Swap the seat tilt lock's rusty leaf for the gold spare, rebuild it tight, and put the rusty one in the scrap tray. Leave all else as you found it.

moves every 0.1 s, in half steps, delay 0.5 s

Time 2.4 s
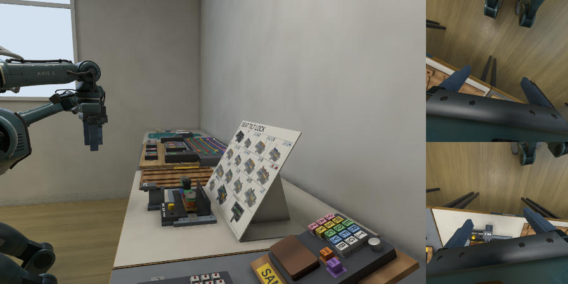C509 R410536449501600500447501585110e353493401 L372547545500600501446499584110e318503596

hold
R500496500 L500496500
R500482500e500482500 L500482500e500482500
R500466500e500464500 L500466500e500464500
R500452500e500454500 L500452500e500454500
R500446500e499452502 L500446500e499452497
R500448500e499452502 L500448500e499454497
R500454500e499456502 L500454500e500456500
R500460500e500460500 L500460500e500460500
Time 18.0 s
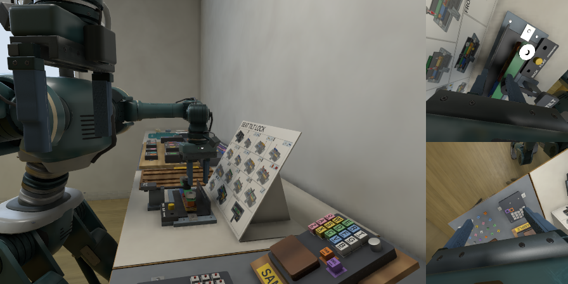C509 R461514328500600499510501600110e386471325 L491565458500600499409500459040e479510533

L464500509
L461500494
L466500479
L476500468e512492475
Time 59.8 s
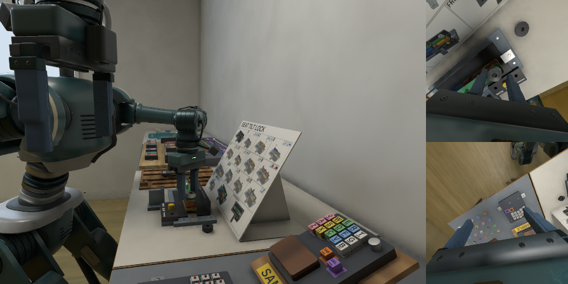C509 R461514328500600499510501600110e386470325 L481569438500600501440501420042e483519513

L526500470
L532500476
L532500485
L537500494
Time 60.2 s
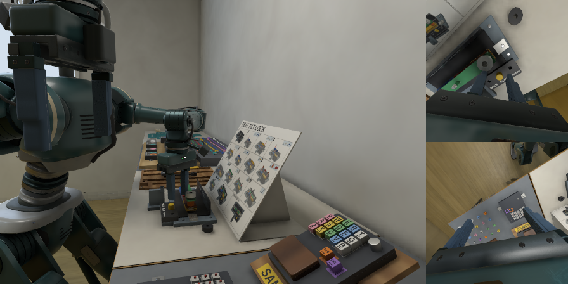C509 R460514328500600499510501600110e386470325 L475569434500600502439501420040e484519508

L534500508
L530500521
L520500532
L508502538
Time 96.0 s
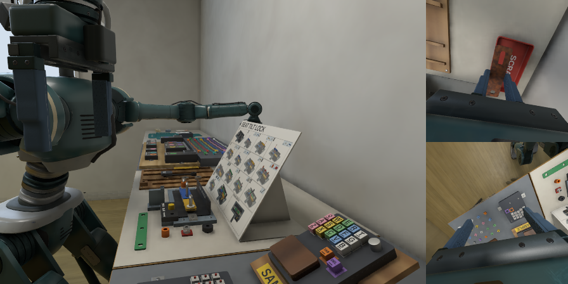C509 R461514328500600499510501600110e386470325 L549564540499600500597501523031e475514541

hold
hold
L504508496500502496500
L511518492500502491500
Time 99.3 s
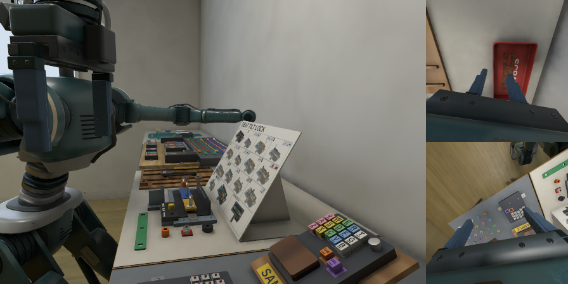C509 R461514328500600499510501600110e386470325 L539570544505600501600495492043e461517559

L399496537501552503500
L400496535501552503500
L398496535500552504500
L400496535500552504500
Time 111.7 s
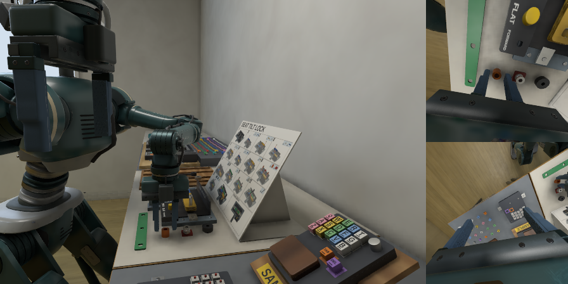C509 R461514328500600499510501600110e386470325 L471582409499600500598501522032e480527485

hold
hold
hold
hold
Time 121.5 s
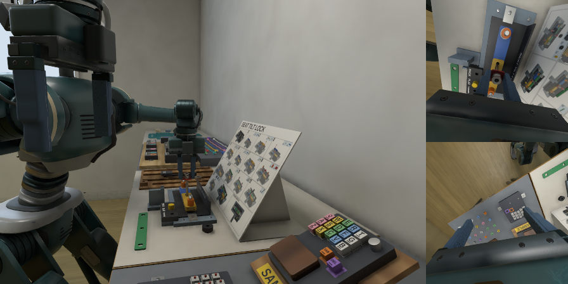C509 R461514328500600499510501600110e386470325 L480562459500600500598500521028e478518534

L499512502
L500510500
L501512498
L500512500
L500510500
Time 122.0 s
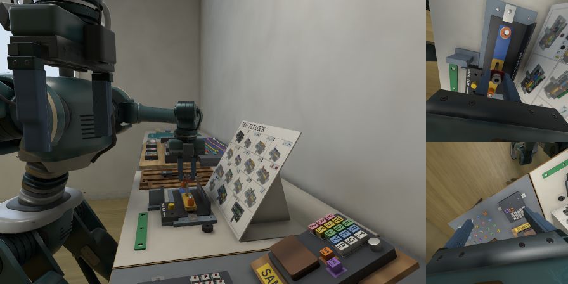C509 R461514328500600499510501600110e386470325 L480564459500600500598500521028e478519534

L500508500
hold
hold
L500506500
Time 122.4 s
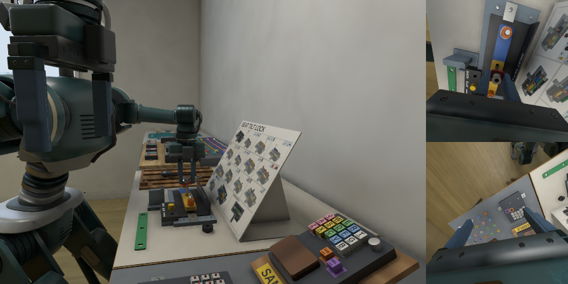C509 R461514328500600499510501600110e386470325 L480567459500600500598500522028e477520534

L500502500
L503502499
L505502498
L499502502
L492504503
L492504498
L496502494
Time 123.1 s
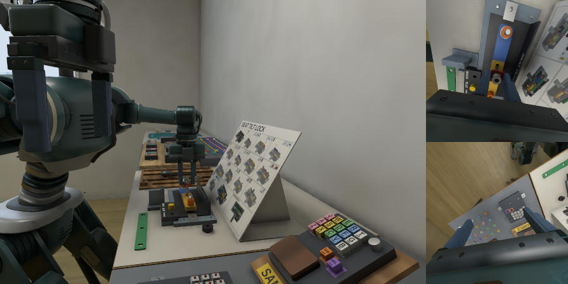C509 R461514328500600499510501600110e386470325 L480567459500600500598500521028e477520534

L501502498
L504500504499500502500
L503500504
L499500497
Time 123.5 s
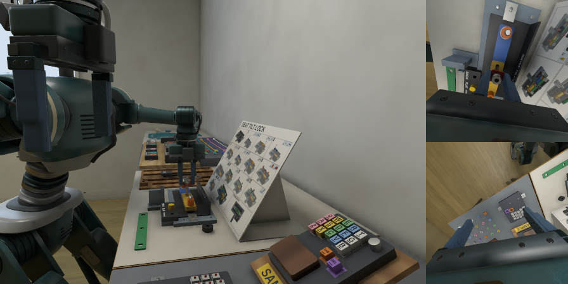C509 R461514328500600499510501600110e386470325 L480567459501600500598499522028e477521535

L499502497
hold
hold
hold
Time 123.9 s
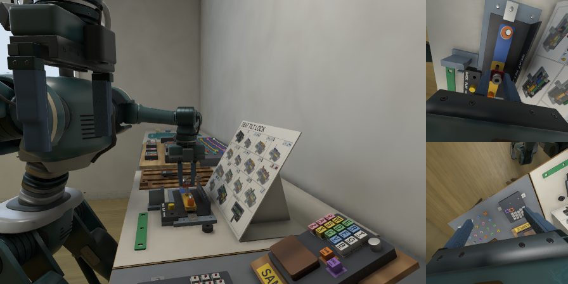C509 R461514328500600499510501600110e386470325 L480568459500600499598500522028e477521535

L500508500
L500516500
L500524500
L500530500
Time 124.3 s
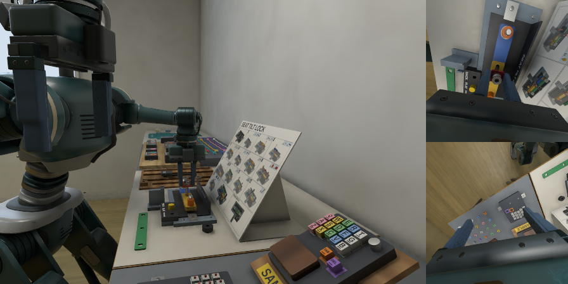C509 R461514328500600499510501600110e386470325 L480568459500600500598500522028e477521534

L500530500
L500526500
hold
hold
hold
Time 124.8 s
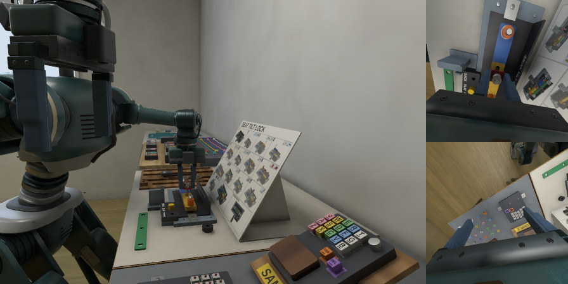C509 R461514328500600499510501600110e386470325 L480572459500600499598500522028e477523535

L500502500500500500513
hold
hold
hold
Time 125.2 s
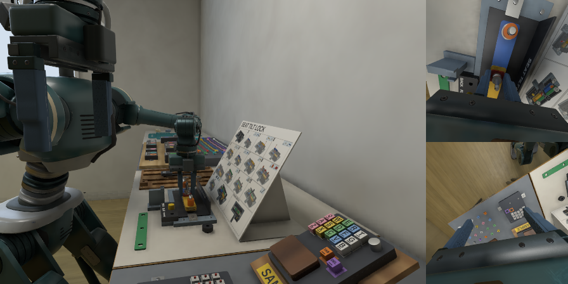C509 R461514328500600499510501600110e386470325 L480576459500600499598500522028e476525535

L500492500
L500482500
L500466500
L500452500
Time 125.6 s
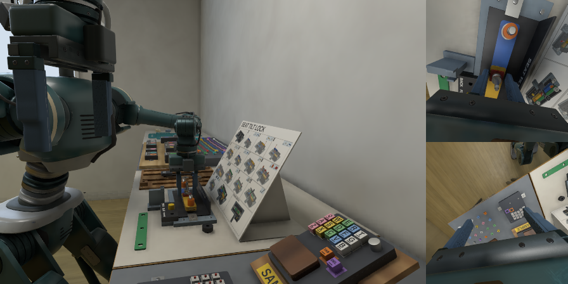C509 R461514328500600499510501600110e386470325 L480576459500600500598500522041e476525535

L499444497
L497446496
L487458480
L473476455e519484453
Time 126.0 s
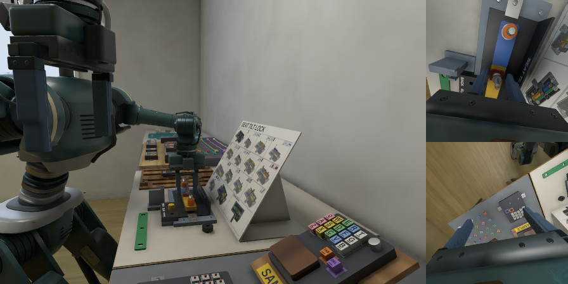C509 R461514328500600499510501600110e386470325 L480574459500600500598500522041e477524535

L458492430e525488427
L449506414
L442516405499500502500
L440518404
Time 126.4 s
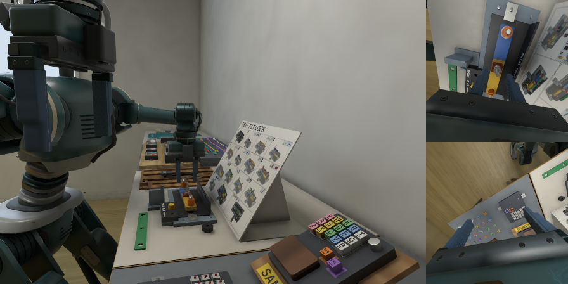C509 R461514328500600499510501600110e386470325 L479563458500600499598500522041e478519533

L440524406
L440532408
L449544422
L465556445
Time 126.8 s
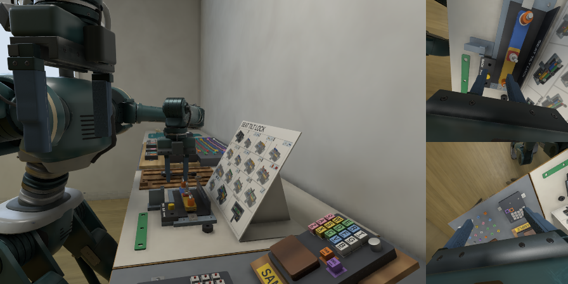C509 R461514328500600499510501600110e386470325 L470562443500600500598500522041e483518514

L480556468
L491544487
L499524497
L501510503
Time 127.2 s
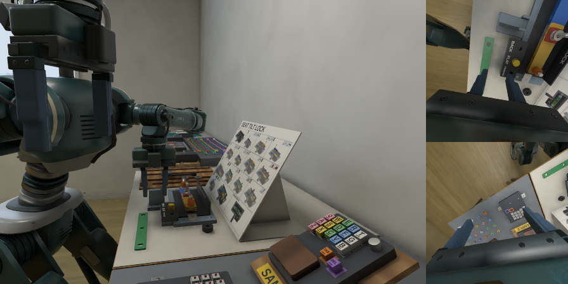C509 R461514328500600499510501600110e386470325 L458568424500600500598500522041e482522493

hold
L500500500
hold
L500504500
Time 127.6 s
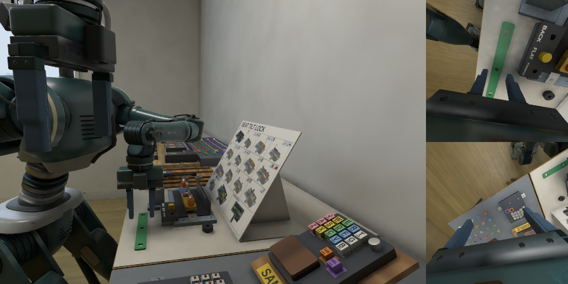C509 R461514328500600499510501600110e386470325 L454578418500600500598500522041e481527489

L498512499500502500500
L498520499
L498526499
L500526500
L502520501
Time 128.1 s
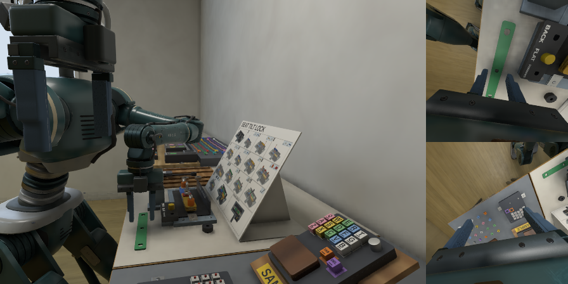C509 R461514328500600499510501600110e386471325 L454579418500600500598500522041e481527489

L500512500
L500506500
hold
L500502500499500502460
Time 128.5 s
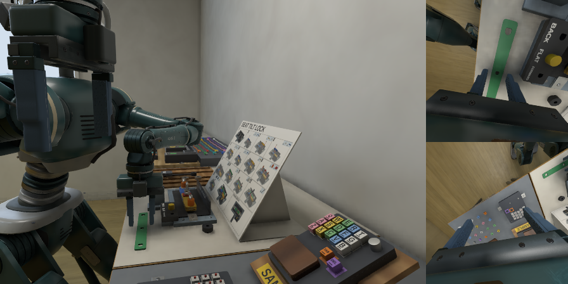C509 R461514328500600499510501600110e386471325 L454583418500600500598500521041e480529489

hold
hold
hold
hold
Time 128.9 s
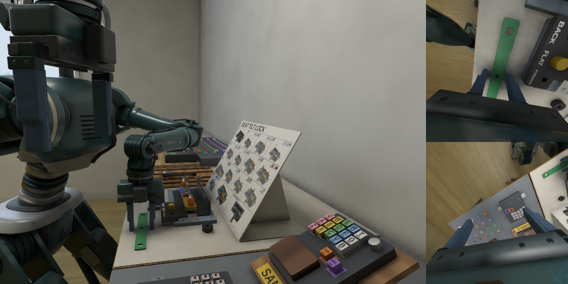C509 R461514328500600499510501600110e386470325 L454585418500600500598500521040e480530489

hold
hold
hold
L498492499
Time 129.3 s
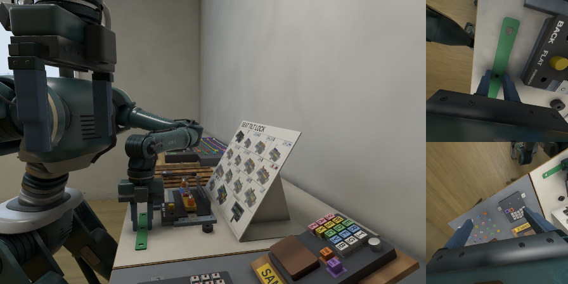C509 R461514328500600499510501600110e386471325 L454585418500600500598500521026e480530489

L497478501
L502452501
L504430504
L510412512e510450507
L514404520e513442520
L526408537e513448537
L537424556498500499500
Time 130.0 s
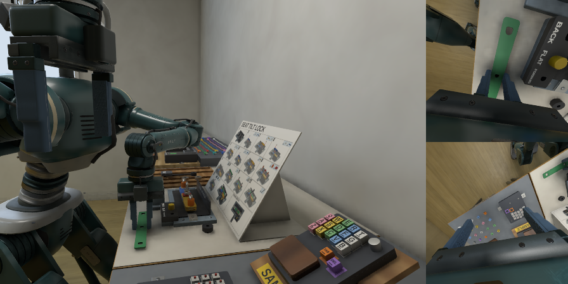C509 R461514328500600499510501600110e386471325 L454582418499600500598501521026e481528489

L549450573
L554478585501500498500
L556494590
L556500590
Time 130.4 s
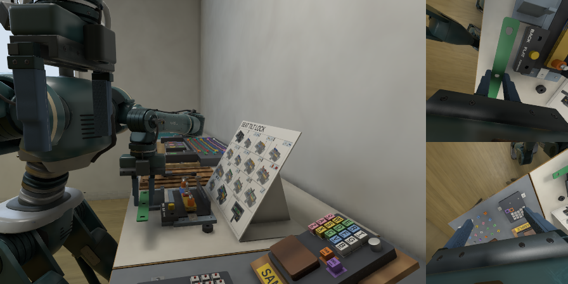C509 R461514328500600499510501600110e386470325 L456564421499600499598501521026e483518493

L557504588
L555512583
L540522564
L526530542
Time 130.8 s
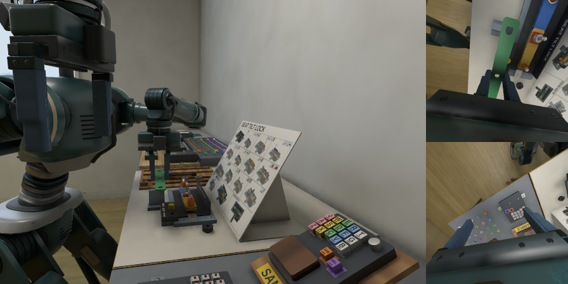C509 R461514328500600499510501600110e386470325 L466555437500600498598500521026e484515513

L513530520
L504526506
L500514500
hold
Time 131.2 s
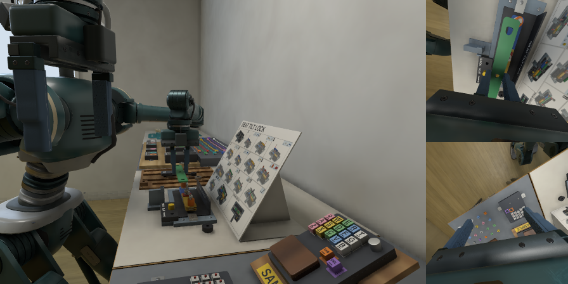C509 R461514328500600499510501600110e386470325 L478556454500600498598501521026e479518531

hold
L497504501498498499500
L497510501499498497500
L497512501
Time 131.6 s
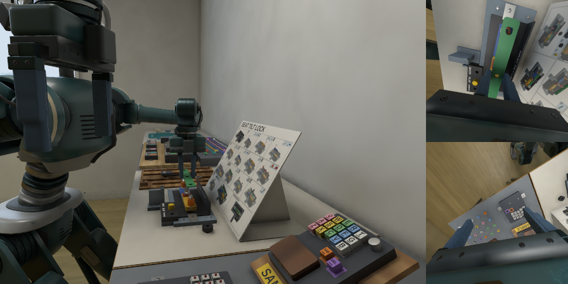C509 R461514328500600499510501600110e386470325 L480562458500600498598501521026e478520534

L500512500
L500512500
L500512500
L500510500
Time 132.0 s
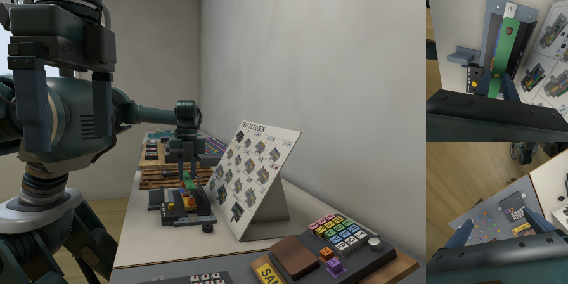C509 R461514328500600499510501600110e386470325 L480564458501600498598500522026e477521535

L500510500
hold
hold
hold
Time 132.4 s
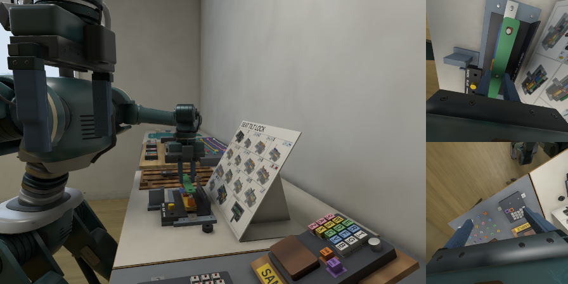C509 R461514328500600499510501600110e386470325 L480566458501600498598500522026e477522535

L500504500
L500508500
L499512502
L500512500
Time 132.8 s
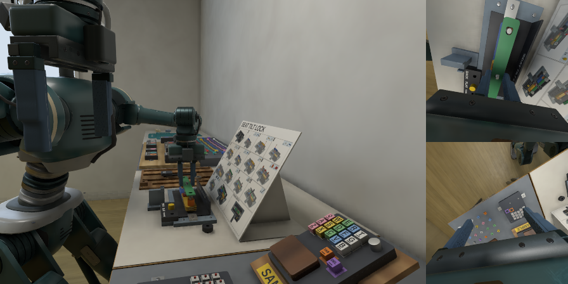C509 R461514328500600499510501600110e386470325 L480568458501600498598500522026e477523535

L500512500
L498510499
hold
hold
L500500500
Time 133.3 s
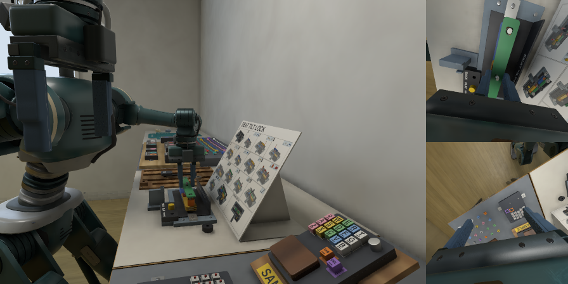C509 R461514328500600499510501600110e386470325 L480570459501600498598500522026e477524535

hold
L500502500500500500514
hold
hold
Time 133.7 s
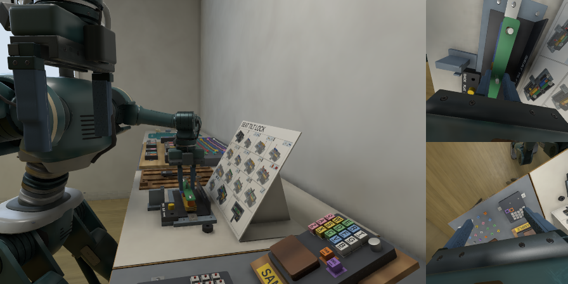C509 R461514328500600499510501600110e386470325 L480571458501600498598499522026e477525535

hold
L500498500
L500488500
L500474500
L500460500
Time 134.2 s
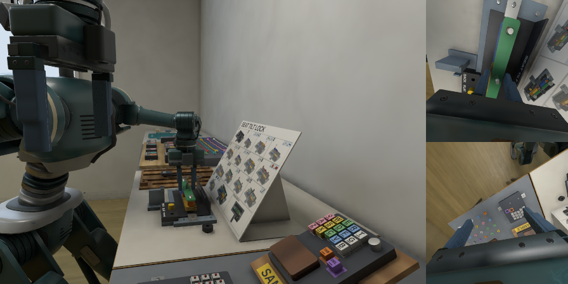C509 R461514328500600499510501600110e386470325 L480571458501600498598499522040e477525535

L500452504
L502454523
L505466549
L508480578e463480575
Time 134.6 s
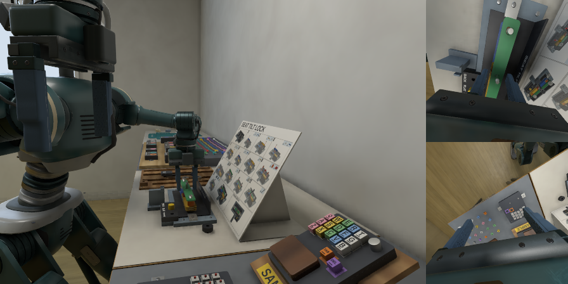C509 R461514328500600499510501600110e386470325 L480570458501600498598499522040e477524535

L509492598
L510500610502500501500
L510504614
L510504614
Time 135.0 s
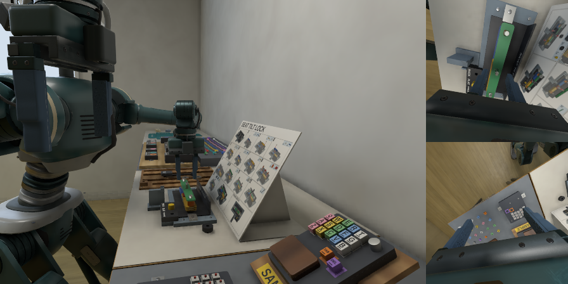C509 R461514328500600499510501600110e386470325 L480561462501600498598499522040e475519539

L509504614504500500500
L510506612
L510510610
L510522605
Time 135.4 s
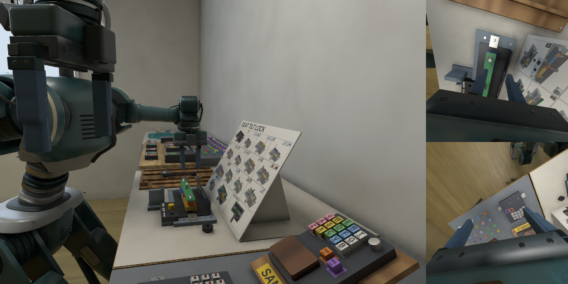C509 R461514328500600499510501600110e386470325 L482559482501600498598500522040e462517558

L508538593502500501500
L505556567
L504564538503500499500
L501552516503500499500
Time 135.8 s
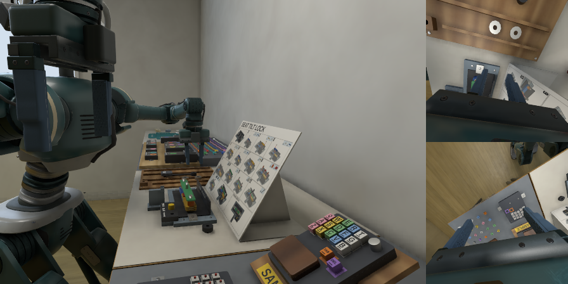C509 R461514328500600499510501600110e386470325 L484560506501600499598500522040e443516573

L500534504
L500516500
L499506497
hold
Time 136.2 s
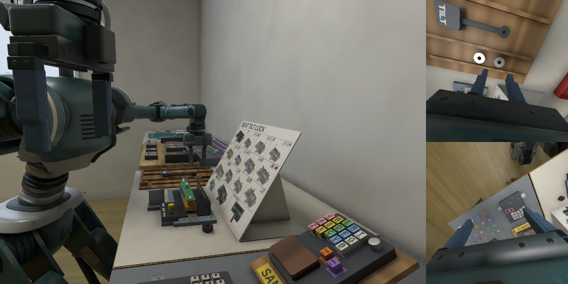C509 R461514328500600499510501600110e386470325 L486569523500600499598500522040e432516578

hold
L502506501
L503514499
L503524499
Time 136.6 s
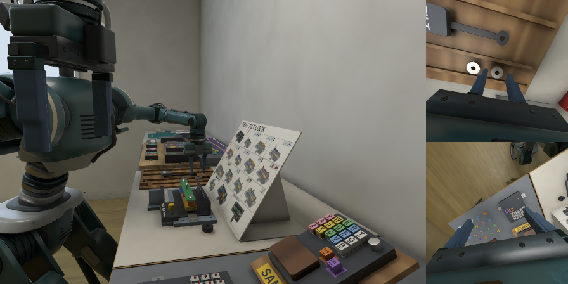C509 R461514328500600499510501600110e386470325 L486576524500600500598500522040e432516578

L500528500
L500524500
L500516500
L500508500
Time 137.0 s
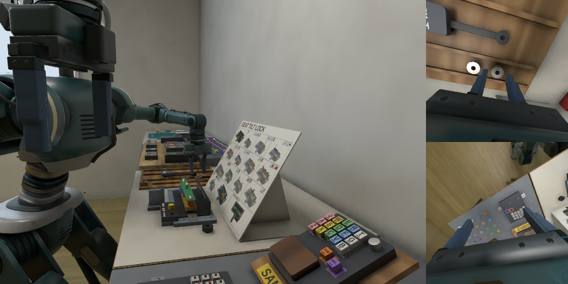C509 R461514328500600499510501600110e386470325 L486577524500600500598500522040e432517577

L500504500
hold
L500500500499500502460
hold
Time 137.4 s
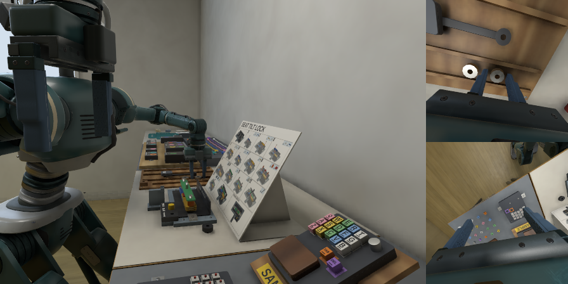C509 R461514328500600499510501600110e386470325 L486582524500600500598500522040e433518577

hold
hold
hold
hold
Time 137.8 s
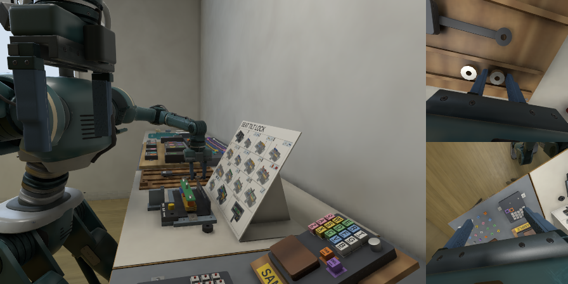C509 R461514328500600499510501600110e386470325 L486583524500600500598500522040e433518577

hold
hold
L500488500
L500472500500494500500
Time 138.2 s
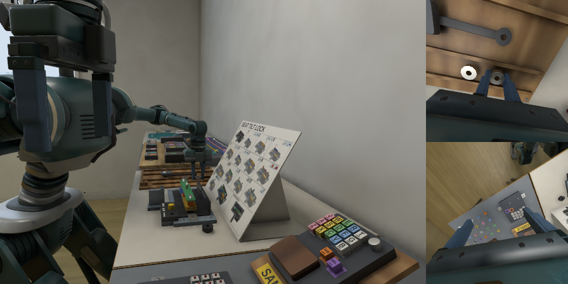C509 R461514328500600499510501600110e386470325 L486583524500600499598500522027e433518577

L501448494501472498500
L500430482500448500500
L500424455500430500500e536488486
L501430429500422500500
L501452407500418500500
L499476394497418501500
L498488387498418499500
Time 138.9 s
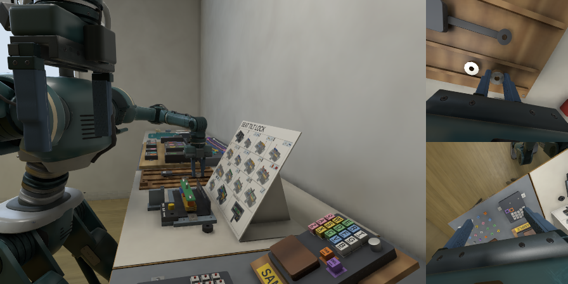C509 R461514328500600499510501600110e386470325 L486575523500600500594500535027e434517577

L498490386498418499500e588508430
L498494386497416501500e585506419
L498494387497416501500e577502415
L499494388498416499500
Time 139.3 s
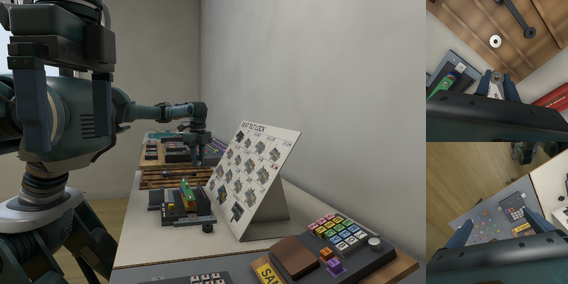C509 R461514328500600499510501600110e386470325 L486562507500600500561500579027e449517569

L498492386498416499500
L498492386497416501500
L498494387497418501500
L498498390498418499500
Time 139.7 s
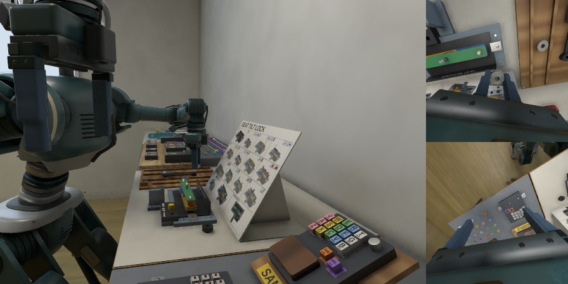C509 R461514328500600499510501600110e386470325 L486561483499600500506500600027e467519553

L498504396498420499500e527494400
L499514417498432499500
L499524444498450499500
L500530473497472501500
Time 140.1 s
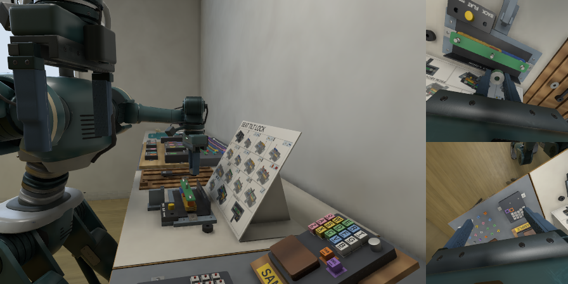C509 R461514328500600499510501600110e386470325 L485559460499600501449499586027e479519531

L500528491
L500518500500498500500
hold
hold
